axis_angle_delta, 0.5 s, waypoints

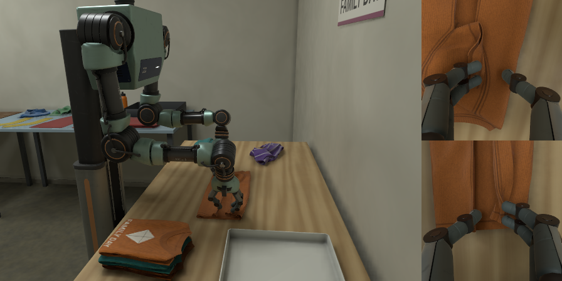R 389 -109 38, -2 40 -92, 100 1 -2, 28, tips 0 -23 145, 12 22 147, -12 22 147. L 335 182 41, -2 -26 -97, -99 -10 5, 28, tips 0 23 145, 12 -22 146, -12 -22 146. Base. Camera 500 -1117 565, -15 95 -28, 99 15 -3

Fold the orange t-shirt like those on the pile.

right position: -3.9 0.0 0.0; rotation: -0.09 0.92 0.38 9.5; gripper: 2.9; thumb: 0.0 0.0 0.0; index: 0.0 0.0 0.0; middle: 0.0 0.1 0.0
left position: -5.4 0.4 0.3; rotation: -0.03 0.94 -0.34 9.7; gripper: 3.0; thumb: 0.0 0.1 0.0; index: 0.0 -0.1 0.0; middle: 0.0 -0.1 0.0
base: 0.0 0.0 0.0
